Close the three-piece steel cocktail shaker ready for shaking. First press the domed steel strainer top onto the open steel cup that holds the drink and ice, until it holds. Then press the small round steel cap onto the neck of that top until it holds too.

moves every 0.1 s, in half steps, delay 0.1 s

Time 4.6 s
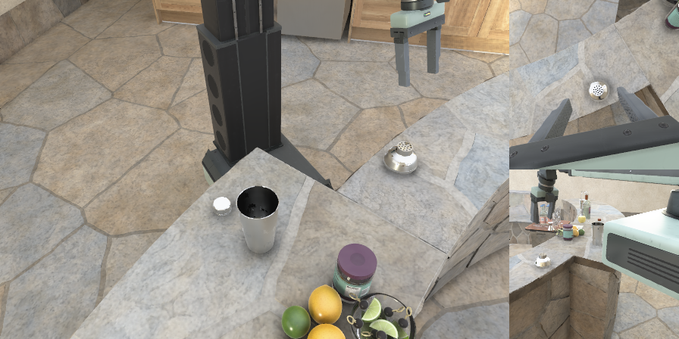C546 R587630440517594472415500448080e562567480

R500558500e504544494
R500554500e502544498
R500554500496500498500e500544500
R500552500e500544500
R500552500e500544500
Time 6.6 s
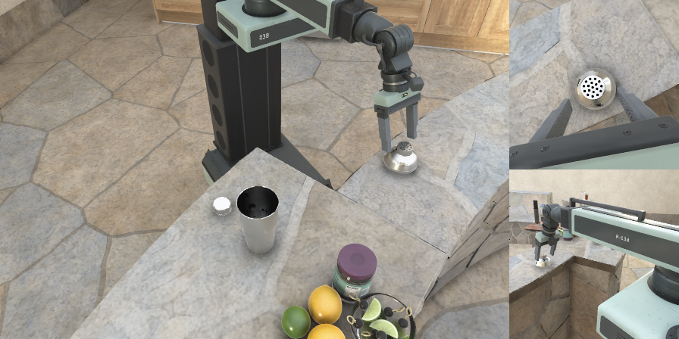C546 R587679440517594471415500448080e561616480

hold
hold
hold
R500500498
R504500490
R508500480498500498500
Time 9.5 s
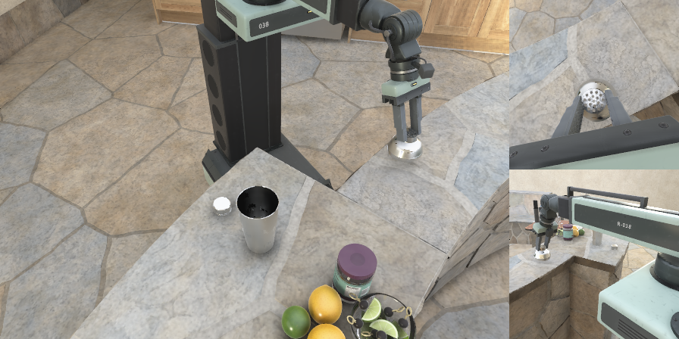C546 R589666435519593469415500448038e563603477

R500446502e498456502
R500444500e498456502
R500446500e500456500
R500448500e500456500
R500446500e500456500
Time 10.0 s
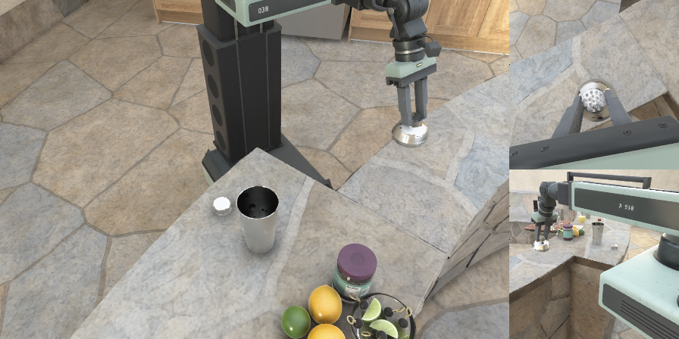C546 R589652435519593468415500448038e563588477

R500444500e498456502
R498446500e498456502
R500452500e502456496
R500464500e504460492
R500478500e504478494
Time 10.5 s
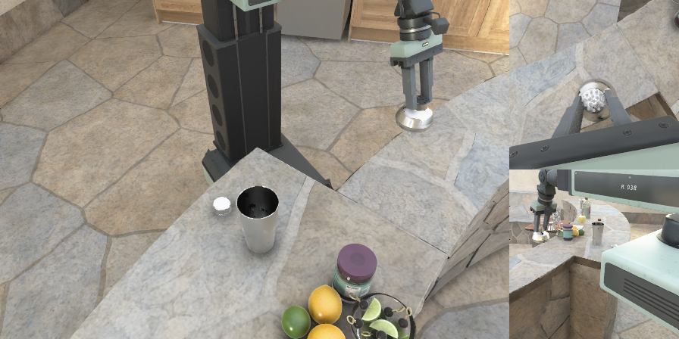C546 R589640435518593469415500448038e563576476

R500494500
hold
hold
hold
R482500490500504500500
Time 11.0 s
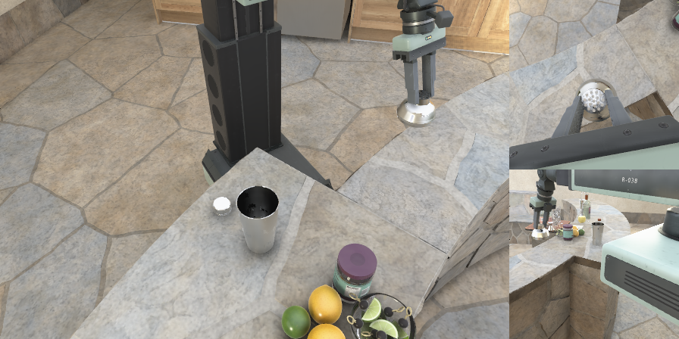C546 R589638435518594470415500448038e563576476

R464500478500508500500
R446500467500512500500
R434500461500514500500
R422500455500514500500
R415500449500514500500
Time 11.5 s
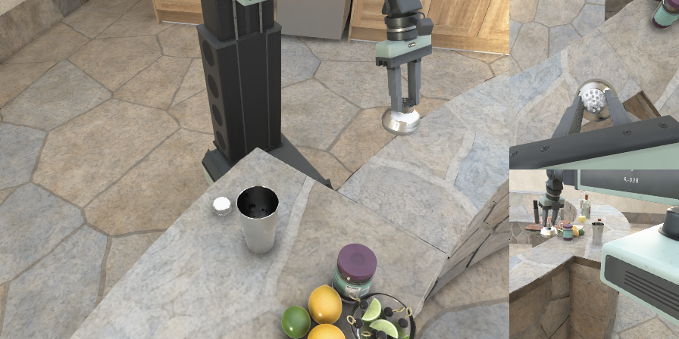C546 R576638427515594469410500456038e556576471

R411500447500514500500
R411500447498514502500
R411500447498514502500
R411500447498514500500
R409498447500514500500
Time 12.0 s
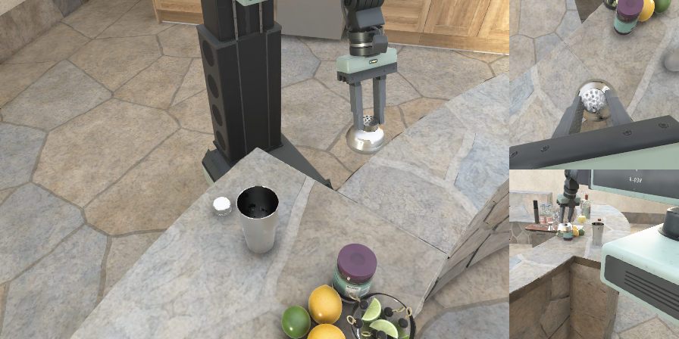C546 R553638412512594467405500468038e539576459

R411498447500514502500
R413500447498514502500
R411500447498514502500
R411500449500514500500
R413498449500514500500
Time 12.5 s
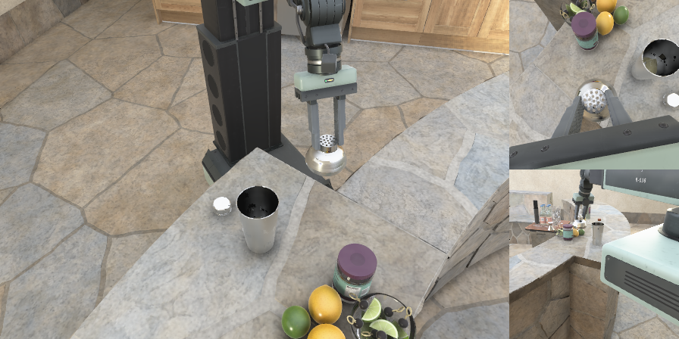C546 R529638397507594466402500480038e521576446

R411498447498514502500
R411498447498514502500
R415500451500514500500
R422500453500514500500
R432498459498514502500
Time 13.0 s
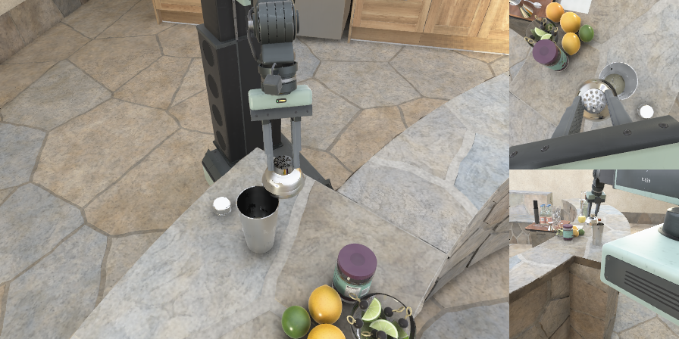C546 R503638382503594465400501495038e501576430

R444498469498514502490
R462498478500512500490
R474500484500510500490
R486500492
hold
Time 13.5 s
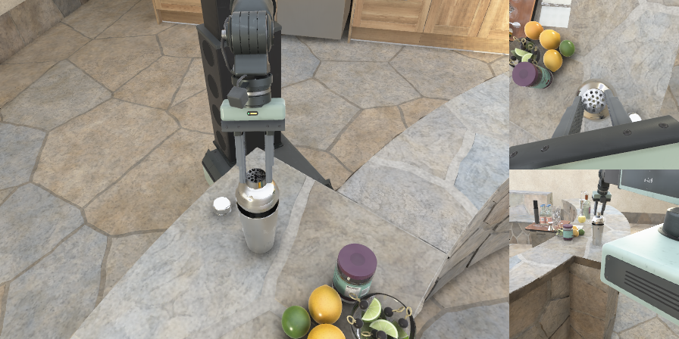C546 R493638376499594465400500504038e494576424

hold
hold
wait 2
R502500500
R504500500
R504500502
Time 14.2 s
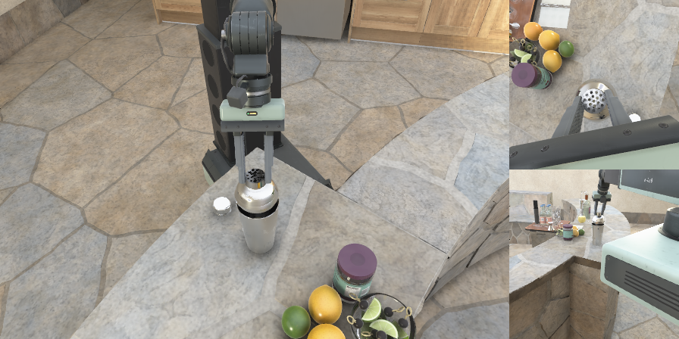C546 R494638376499594465400500504038e494576424

hold
hold
hold
R500504500
R500516500e502516500
R500528500e502530500
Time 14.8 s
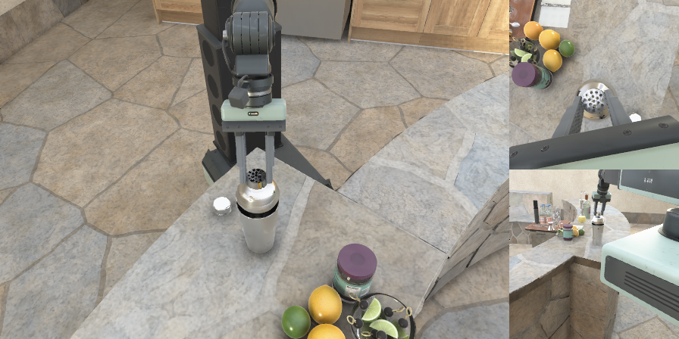C546 R494640376499594465400500504038e495577424

R500532500e500532500
R500522500e500522500
hold
R500508490502500500500
hold
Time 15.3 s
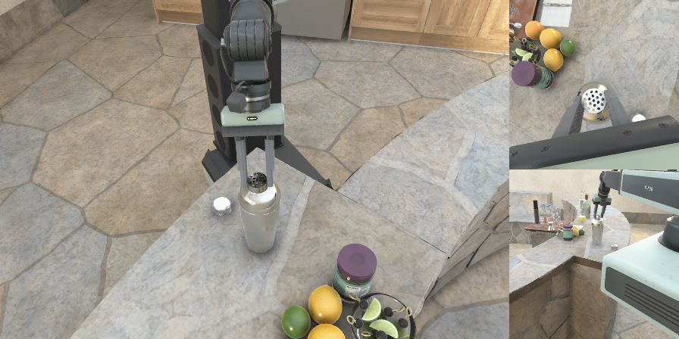C546 R495642377502593462400504504038e493581426

hold
hold
hold
R500506494
R500502494
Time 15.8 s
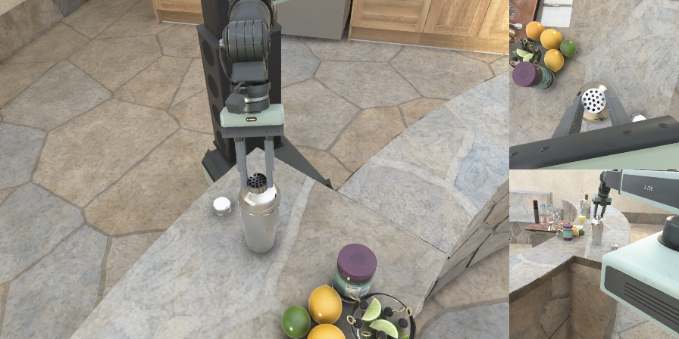C546 R495643376502593462400504504038e493581425

R500500494
R500500494
hold
hold
hold
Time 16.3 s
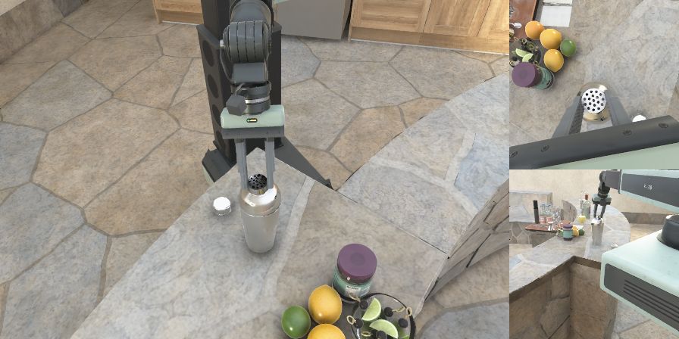C546 R495642376502593463400504504038e493580425

R500496498
R500494498
hold
hold
hold
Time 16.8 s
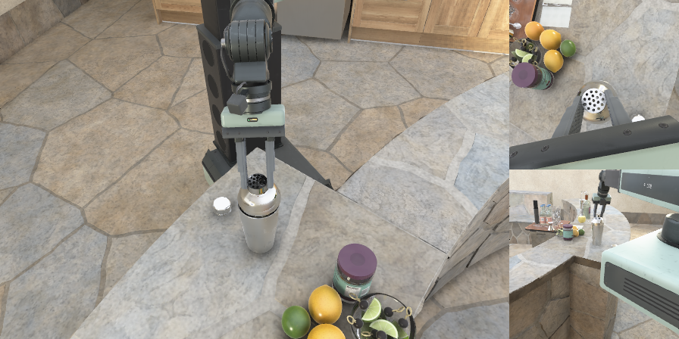C546 R495642375501593463400503504038e494579425

hold
R500498500
R500492500e500492500
R500486500e500486500
R500488500e500488500
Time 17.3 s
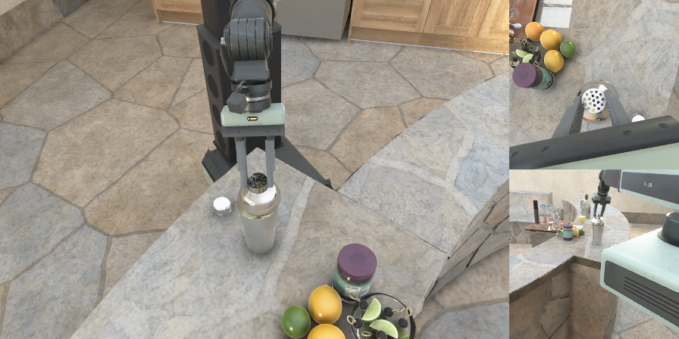C546 R495641375501593464400503504038e494579425

hold
hold
hold
hold
hold
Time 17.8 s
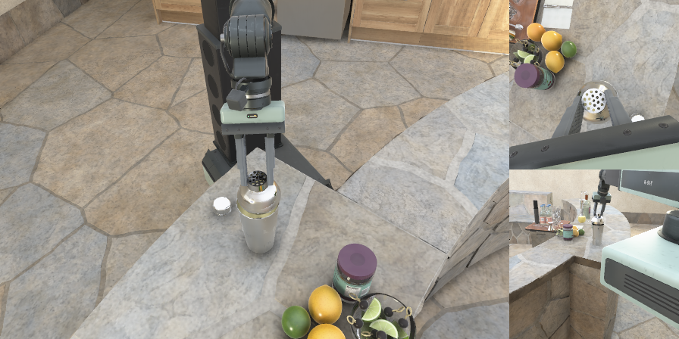C546 R495640375501593464400503504038e494577424

hold
R498492502492500504500
R496486504486500506500
R496488504490500504500
R498496500496500502500
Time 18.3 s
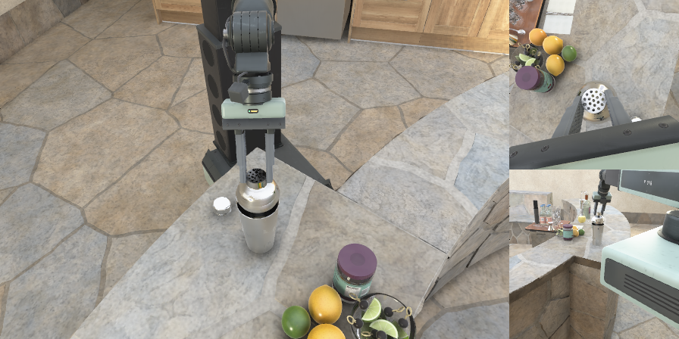C546 R494638376499590457400501504038e495577429

hold
hold
hold
R500500498
hold
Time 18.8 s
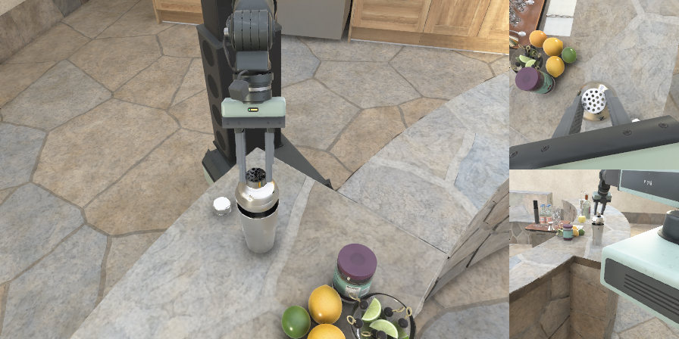C546 R494638375498590457400500504038e495577429

hold
hold
R500504502
R500516500e500518502
R500530500e500530500
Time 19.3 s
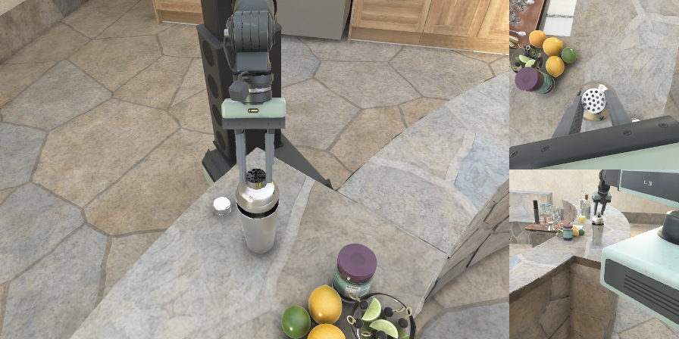C546 R494639375498590457400500504038e495579429

R500534500e500536500
R500526500e500526500
hold
hold
hold
